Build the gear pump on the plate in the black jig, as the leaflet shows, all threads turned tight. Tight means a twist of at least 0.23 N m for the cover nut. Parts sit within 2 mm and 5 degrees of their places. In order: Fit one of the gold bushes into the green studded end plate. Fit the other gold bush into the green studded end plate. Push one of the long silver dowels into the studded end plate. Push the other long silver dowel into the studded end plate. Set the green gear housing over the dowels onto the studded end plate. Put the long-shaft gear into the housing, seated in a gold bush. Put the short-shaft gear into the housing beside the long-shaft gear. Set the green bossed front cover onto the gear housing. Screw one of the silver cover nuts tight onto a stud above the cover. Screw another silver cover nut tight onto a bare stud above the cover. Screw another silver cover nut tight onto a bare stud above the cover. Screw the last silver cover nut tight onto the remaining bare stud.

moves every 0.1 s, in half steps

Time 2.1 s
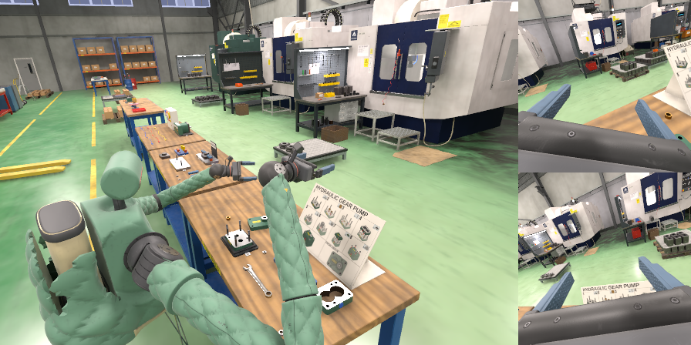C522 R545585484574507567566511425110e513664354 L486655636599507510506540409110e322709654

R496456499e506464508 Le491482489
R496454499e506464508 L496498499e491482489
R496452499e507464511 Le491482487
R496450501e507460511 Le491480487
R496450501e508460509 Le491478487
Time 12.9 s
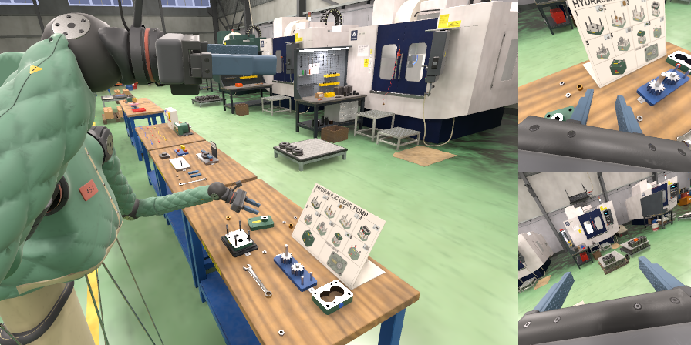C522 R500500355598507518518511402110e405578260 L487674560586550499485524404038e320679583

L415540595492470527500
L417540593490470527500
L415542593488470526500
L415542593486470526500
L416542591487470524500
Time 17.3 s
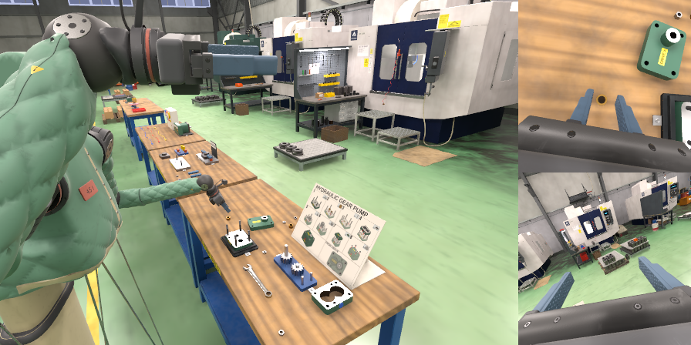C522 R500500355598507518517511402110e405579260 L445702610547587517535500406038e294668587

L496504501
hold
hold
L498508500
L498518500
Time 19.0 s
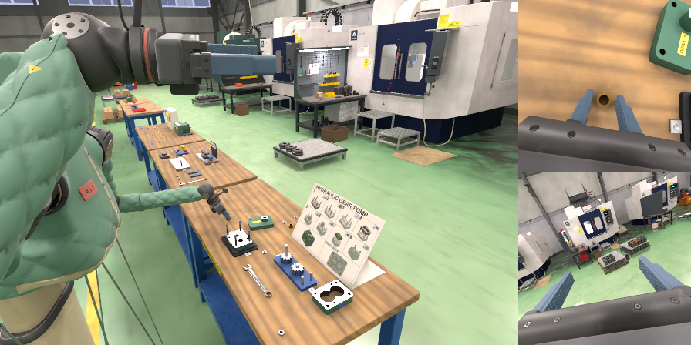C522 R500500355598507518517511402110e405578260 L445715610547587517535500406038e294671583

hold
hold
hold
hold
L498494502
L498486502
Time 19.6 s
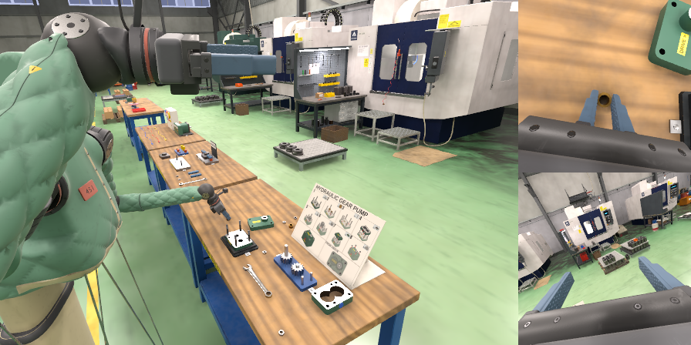C522 R500500355598507518517511402110e405578260 L445714610547587517535500406023e294671583

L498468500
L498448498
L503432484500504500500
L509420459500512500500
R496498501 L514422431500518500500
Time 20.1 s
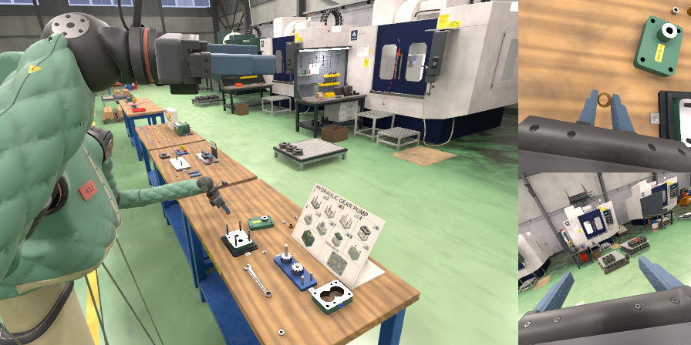C522 R500500355598507518517511402110e405578260 L446701606547587516531500405023e295668587

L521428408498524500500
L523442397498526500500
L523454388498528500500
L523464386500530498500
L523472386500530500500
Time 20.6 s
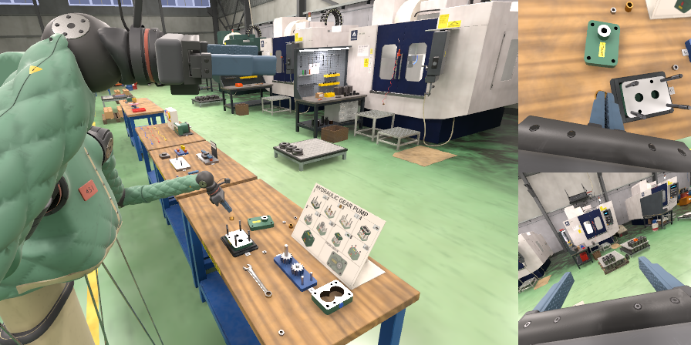C522 R500500355598507518517511402110e405578260 L452687579550587505509501400000e303666593

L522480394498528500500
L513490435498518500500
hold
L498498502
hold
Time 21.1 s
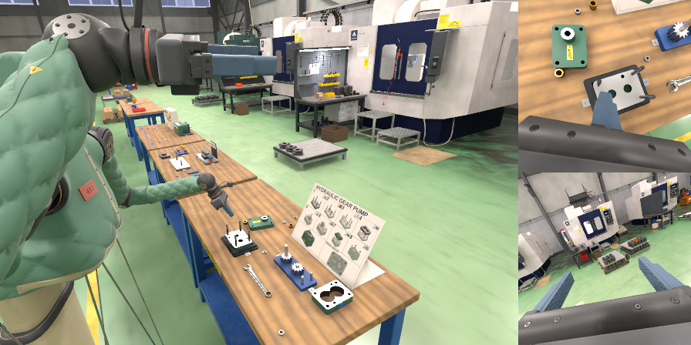C522 R500500355598507518517511402110e405578260 L456685565550587498496500400000e309667594

L499500506500500500538
L505504515
L514510533500498500500
L525518558
L534530581500496500500
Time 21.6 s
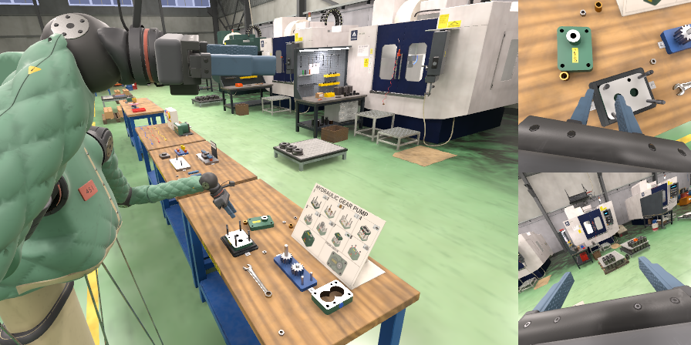C522 R500500355598507518517511402110e405578260 L459687571550587498496500400038e311666596

L541540598
L542546603500496500500
L538544592500496498500
L529546569500496498500
L516546542
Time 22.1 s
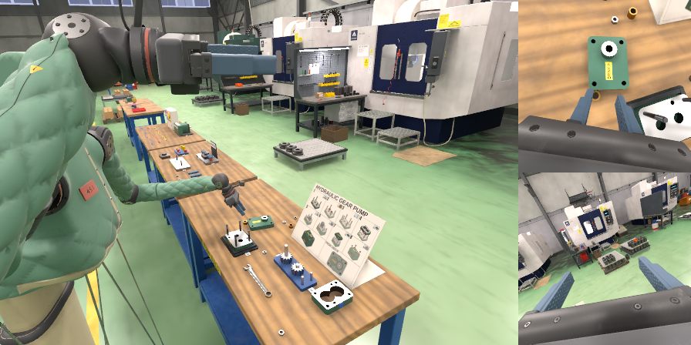C522 R500500355598507518517511402110e405578260 L469699594550587500500500400038e316665599

L506542520e511516484
L499536506e508516483
L498524500
hold
hold
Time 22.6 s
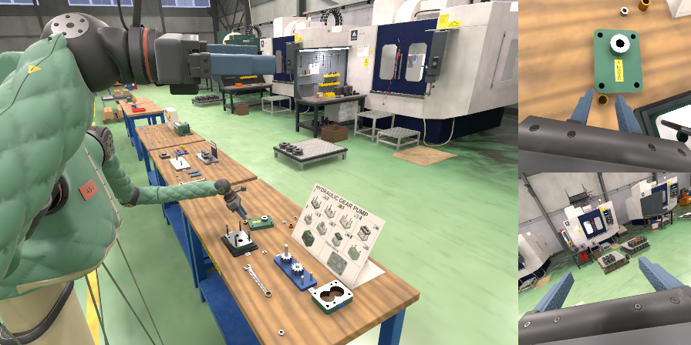C522 R500500355598507518517511402110e404578260 L470707597550587500500500400038e316667596

hold
hold
hold
L496498501
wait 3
L498506502
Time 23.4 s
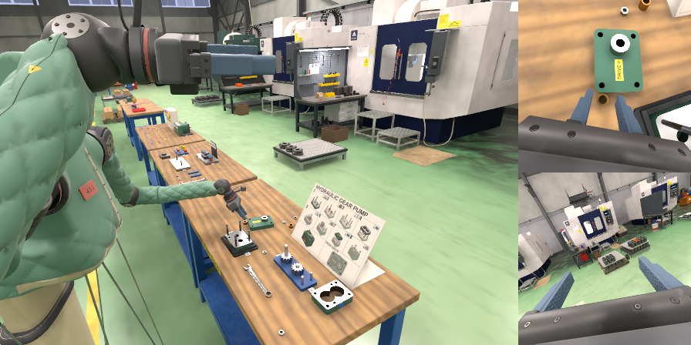C522 R500500355598507518517511402110e404578260 L470707597550587500500500400038e316667596

L498516502
L498524500
L498526500
L498524502
L498520502
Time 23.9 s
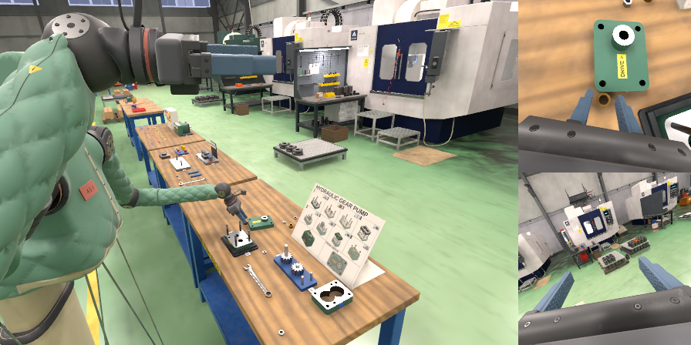C522 R500500355598507518517511402110e404578260 L470713597550587500500500400038e316668595

L498510500
L498502500
hold
hold
L498498502498500500462
hold
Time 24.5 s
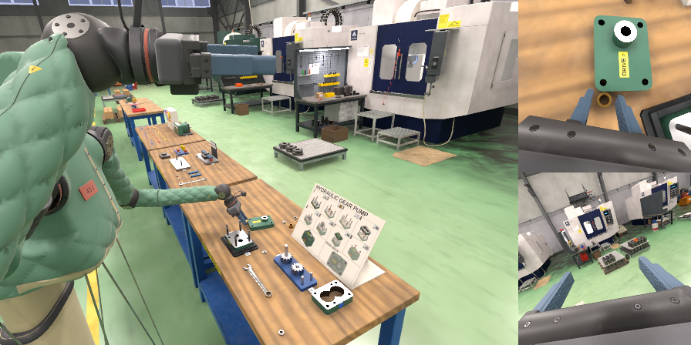C522 R500500355598507518517511402110e404578260 L470715597550587500500500400036e316669594

hold
hold
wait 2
L498492500
L498484500
L500464500
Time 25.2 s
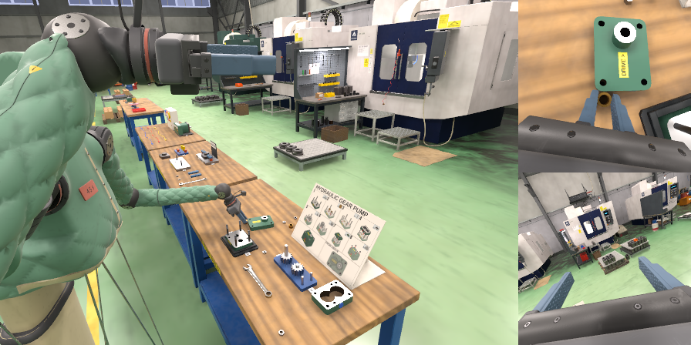C522 R500500355598507518517511402110e404578260 L469713597550587500500499400023e316668595

L498442500
L496420489
L495402466500504500500e514486519
L493402437500508500500
L490418410500512500500
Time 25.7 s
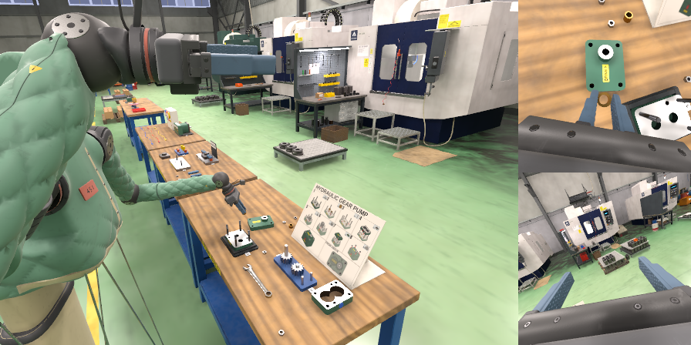C522 R500500355598507518517511402110e404578260 L469693590550586499497500400023e317665599

L490444392500514500500
L488468379500516500500
L487492375498516500500e524530472
L487516377498516500500e520538461
L490540392498514500500e515540456
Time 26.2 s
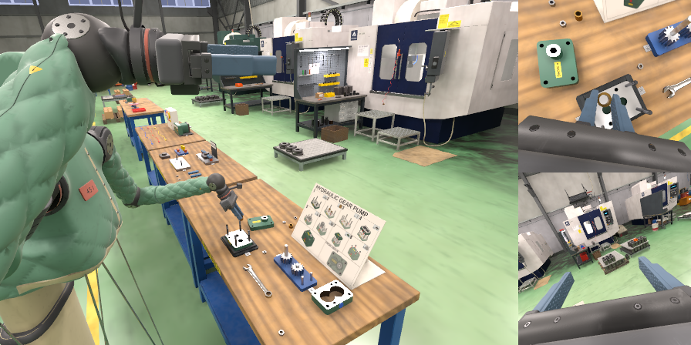C522 R500500355598507518517511402110e405578260 L467687559549587492484500401023e321669595

L492560421500510500500
L492566449500506500500
L495562476
L497546495
L497530504
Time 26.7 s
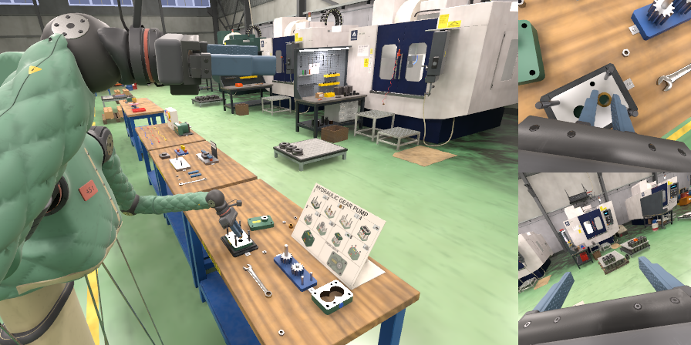C522 R500500355598507518517511402110e405578260 L466702546549587490479500402023e320675588

L497516504
hold
hold
hold
L498500502
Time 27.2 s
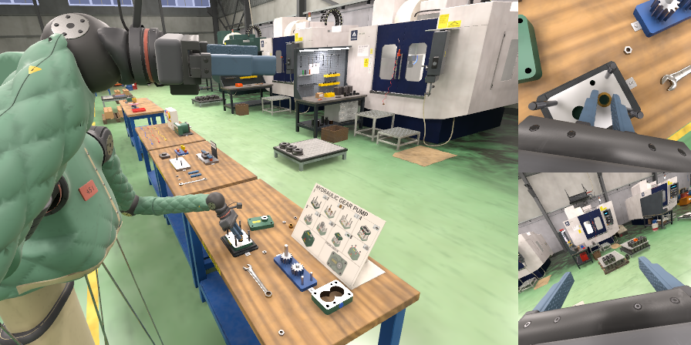C522 R500500355598507518517511402110e405578260 L466705546549587490479500402023e319675587

L496504501498500500500
L496508501
L498510502
L498510502
L498510502
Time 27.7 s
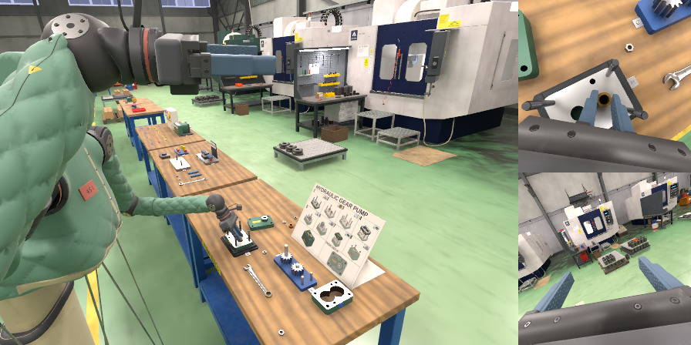C522 R500500355598507518517511402110e405578260 L466707547549586489479500402023e319676587

L498508502
hold
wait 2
L498498502500500500510
L498498502500500500506
hold
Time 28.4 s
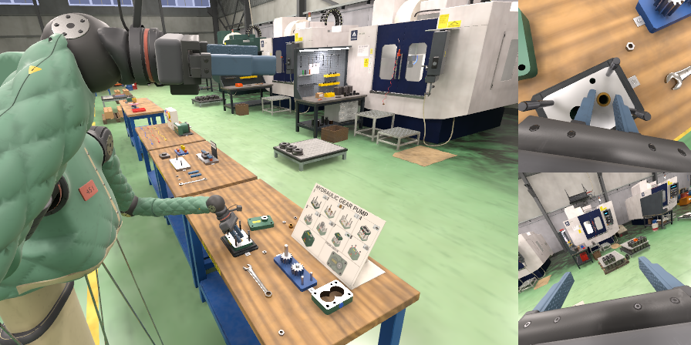C522 R500500355598507518517511402110e405578260 L466708547549586489479500402033e318676586

hold
L498492502
L498480502
L498460502
L500438502
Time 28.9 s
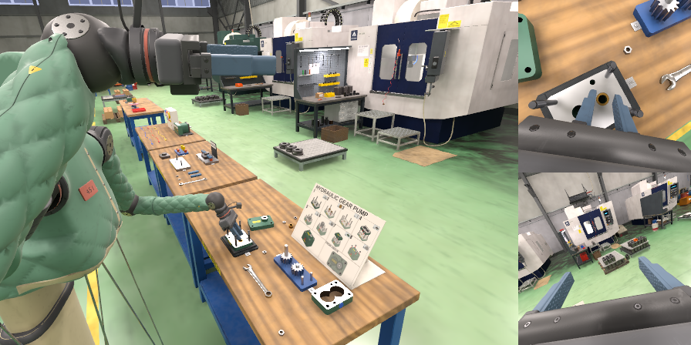C522 R500500355598507518517511402110e405578260 L466703546549586489479500402029e319675587

L500428502
L499430504
L511444508e531498508
L531456519500498500500
L558468535500494500500
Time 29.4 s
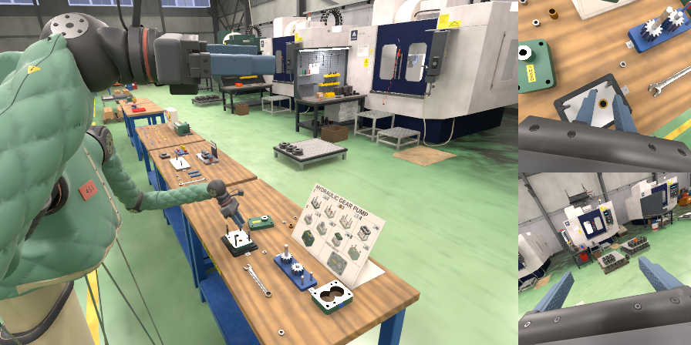C522 R500500355598507518517511402110e405578260 L471688549549587490480500402029e326673591

L584474548500492500500
L601482556500492500500
L608486559500490500500e602506492
L606490559500490498500e599504486
L606494559500490498500e601500486
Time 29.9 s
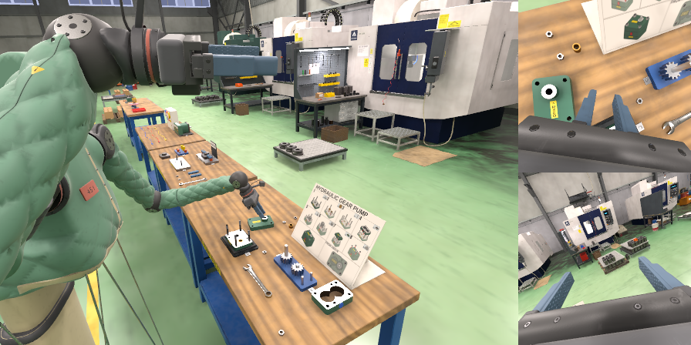C522 R500500355598507518517511402110e405578260 L497685564550587494488500401029e349674591

L608498561500490498500e601494484
L608502561500490500500e604492483
L606506559500490500500e600490480
L599512555500490498500e592490478
L582518548500492498500e578490479
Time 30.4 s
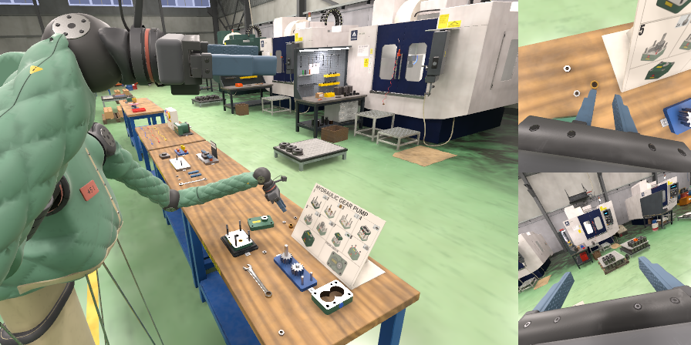C522 R500500355598507518517511402110e404578260 L524687579550587498497499400029e373671588

L562522537502494498500e561492480
L538534522
L514550511500498498500
L499562504
L495568503
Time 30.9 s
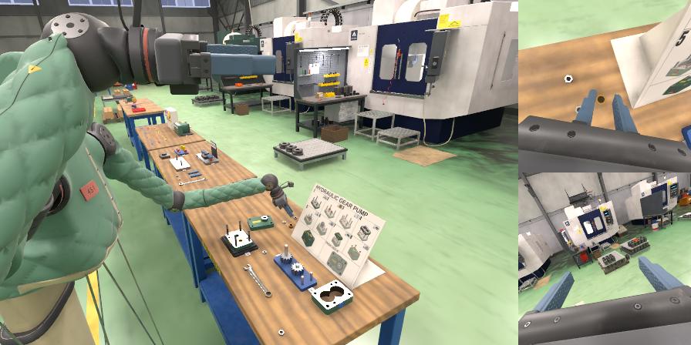C522 R500500355598507518517511402110e404578260 L532699583550586499499499400029e379672585

L498556502
L498542500
L500522500
hold
hold
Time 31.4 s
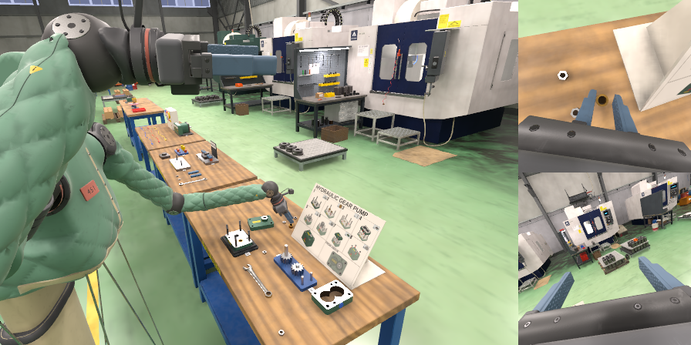C522 R500500355598507518517511402110e404578260 L532707583550586499499500400029e378673583

hold
hold
L498506502500500500509
L498516502e511506486
L496522501e510508484
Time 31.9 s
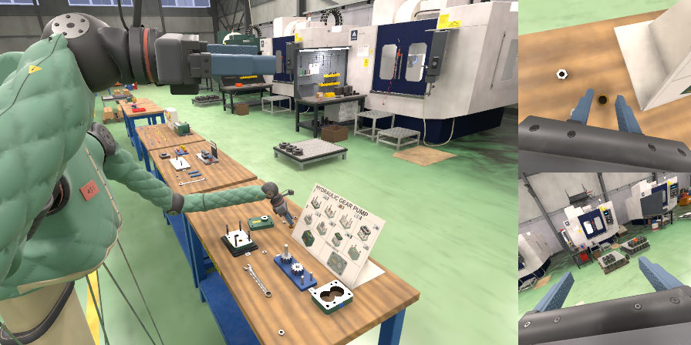C522 R500500355598507518517511402110e404578260 L532709583550586499499500400038e378674582

L496524501
L498524502
L498520502
L498512502
hold
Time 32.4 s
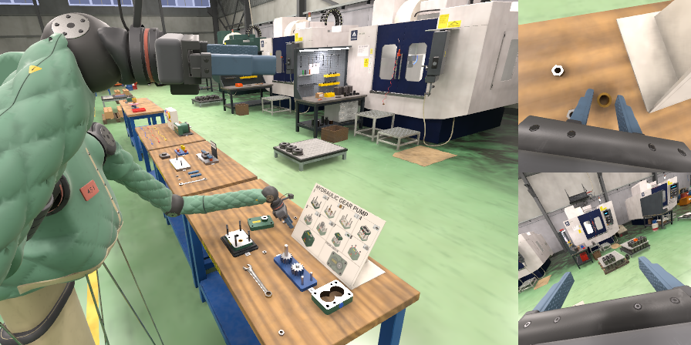C522 R500500355598507518517511402110e404578260 L532715583550586499499500400038e377675581

hold
hold
L498498502500500500462
hold
hold
hold
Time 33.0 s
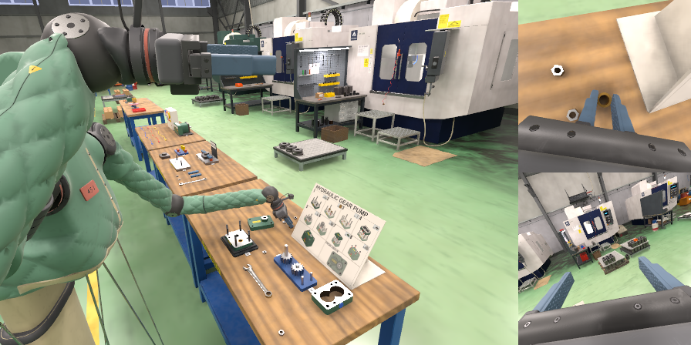C522 R500500355598507518517511402110e404578260 L532715583550586499499500400023e377675581

L498492502
L498482502
L498466502
L498446502
L498424502
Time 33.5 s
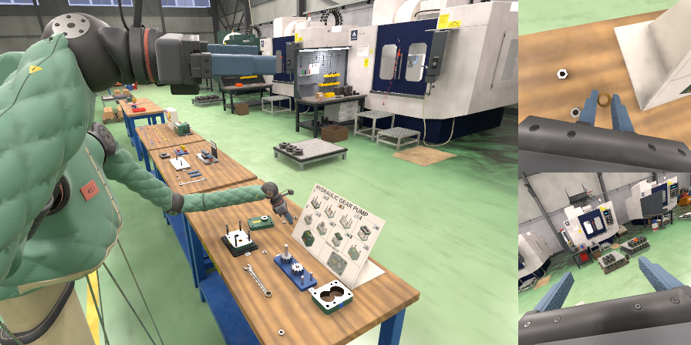C522 R500500355598507518517511402110e404578260 L532707583550586500499500400023e378674582

L498410502e522482511
L494410501e523484509
L488426498
L469442492
L438454483500502500500
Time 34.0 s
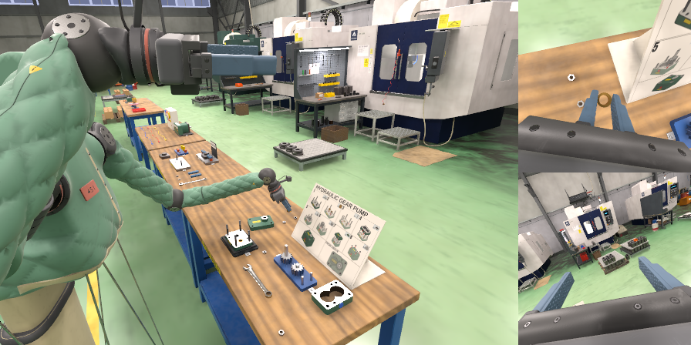C522 R500500355598507518517511402110e404578260 L527688581550586500499500400023e378670587

L408462473500504500500e437506520
L389470465498506500500e421510518
L381480463498506500500e413510517
L377488460500506502500e407508517
L377494460500506502500e405504515
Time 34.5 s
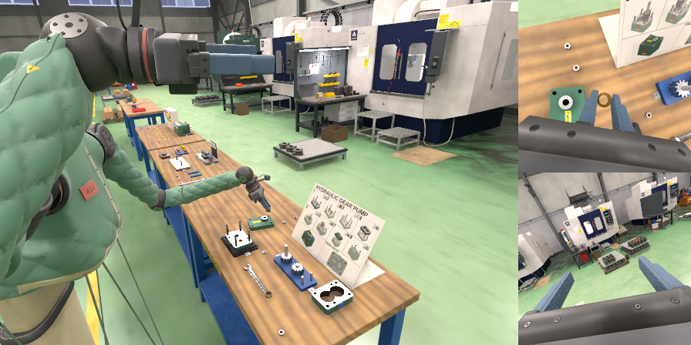C522 R500500355598507518517511402110e404578260 L499682571550586497494500400023e355672592

L379500461500506500500e403500513
L381504461500506500500e400498510
L379508461500506500500e397494505
L387512464498506500500e400492502
L400518469498506500500e411492498
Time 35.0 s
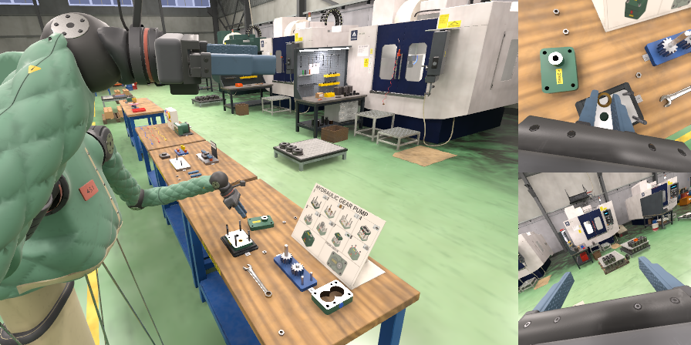C522 R500500355598507518517511402110e404578260 L470683560551586495489500401023e326671594

L423526476
L450534486500502502500
L477546493
L490564498
L496568501
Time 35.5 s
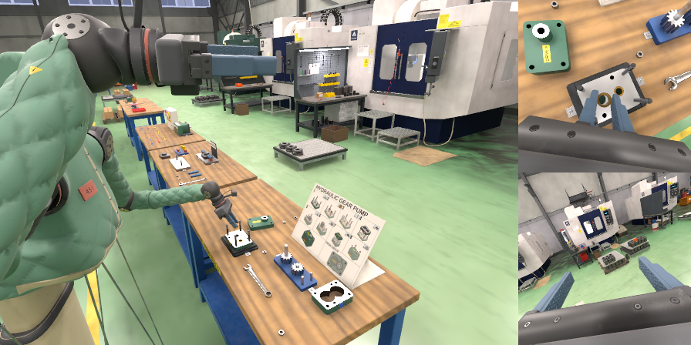C522 R500500355598507518517511402110e405578260 L461696557550587494488500401023e313671591

L497558504
L496542501
L498526502
L498514502
hold
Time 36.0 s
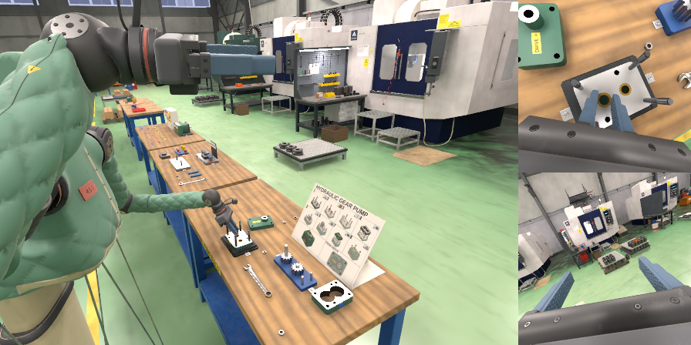C522 R500500355598507518517511402110e405578260 L461705557550586494488500401023e311673588

hold
hold
hold
L498500502
L498504502
L498506502
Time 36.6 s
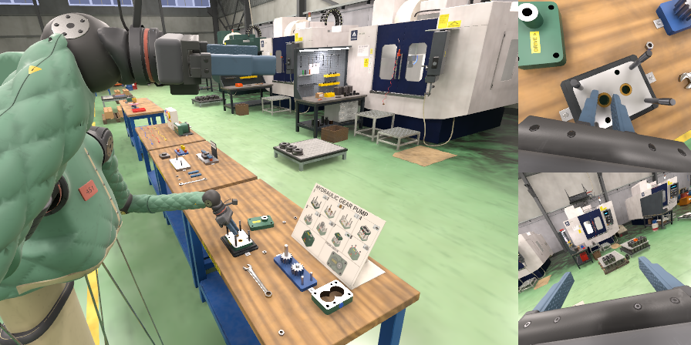C522 R500500355598507518517511402110e405578260 L461706557550586494488500401023e311673588

L498508502
L498510502
L498510502
L498506502
hold
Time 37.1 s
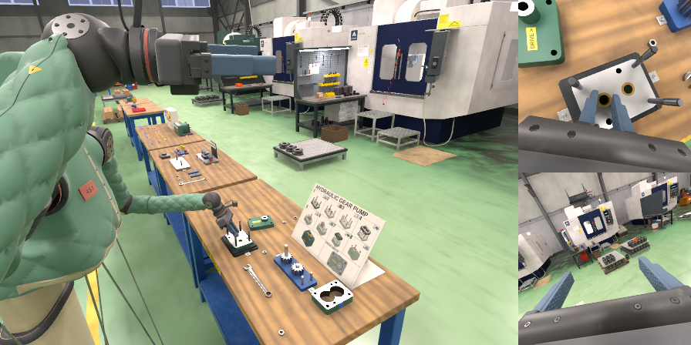C522 R500500355598507518517511402110e405578260 L461708557550586494488500401023e311673587

hold
hold
L498498502500500500510
L498498502500500500506
hold
hold
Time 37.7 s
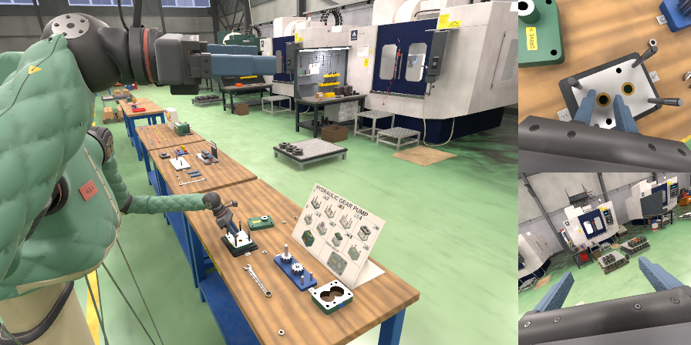C522 R500500355598507518517511402110e405578260 L461708557550587494488500401029e311673587

L500492502
L500480502
L498460502
L498438502
L498428502
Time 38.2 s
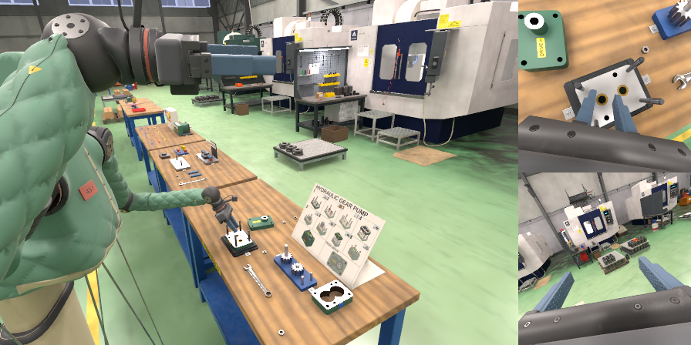C522 R500500355598507518517511402110e405578260 L461699557550586494488500401029e312672590

L498432502e522494513
L508446489500502500500
L524460472500504500500
L543470448500508500500
L560476425500512500500
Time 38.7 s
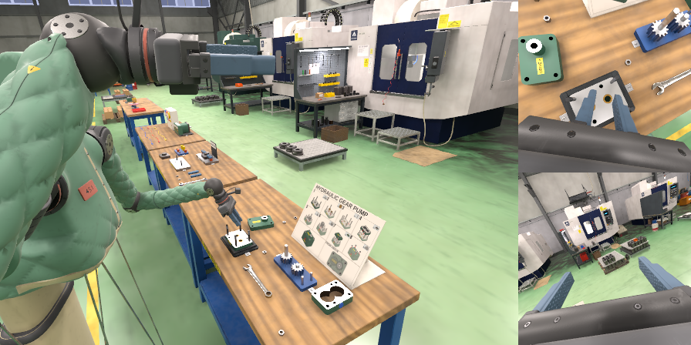C522 R500500355598507518517511402110e405578260 L468687549549587492484500401029e322673591

L571480413498514500500
L576484408498514500500e616536454
L578486402500514500500e620536445
L575488405500514500500e616530444
L578488402500516498500e616524442
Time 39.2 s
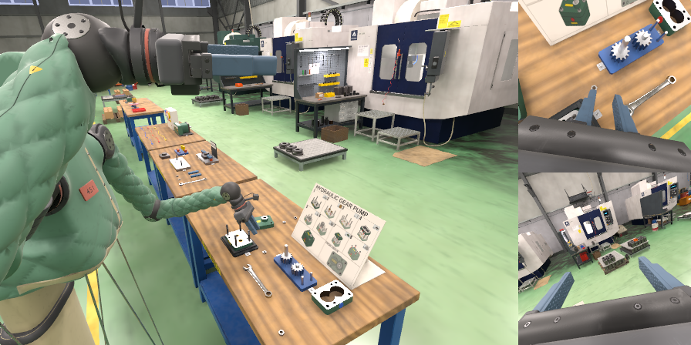C522 R500500355598507518517511402110e405578260 L489684525548587486471500404029e351681581

L577492406498516500500e610516441
L579494406498514500500e609512437
L577496406500514500500e606508434
L575498405500514498500e602504433
L578498402500516498500e602498429
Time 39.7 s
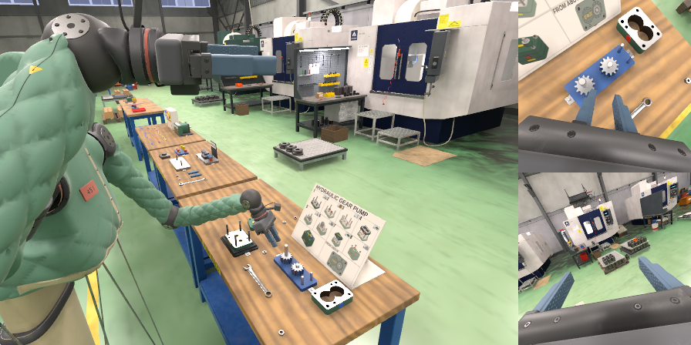C522 R500500355598507518517511402110e405578260 L510684500546587480459500409029e378684566

L577500404498514500500e599492428
L574502407498514500500e592488429
L568506416500512500500e581488435
L558508428500512498500e569488441
L541510449498508498500
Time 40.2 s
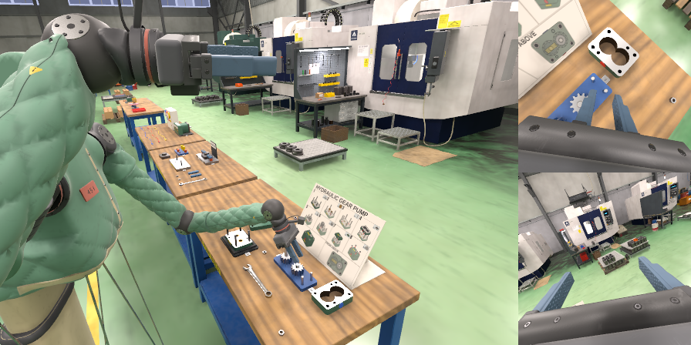C522 R500500355598507518517511402110e405578260 L529686478543587474448500414029e400681550

L525516468498506500500
L511530484
L503544496
L498548502
L497536504
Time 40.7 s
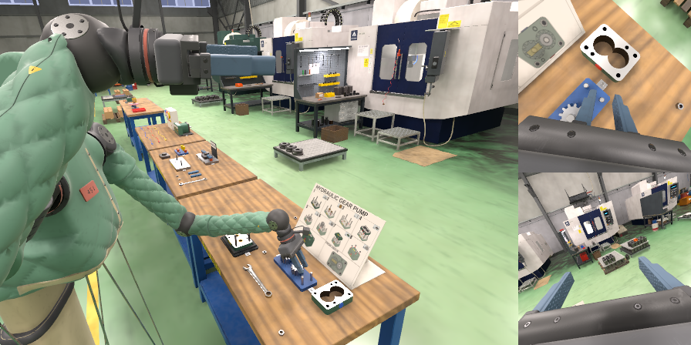C522 R500500355598507518517511402110e405578260 L532696474542587473447499415029e401682546

L498522502
hold
hold
hold
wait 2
L498506502500500498493
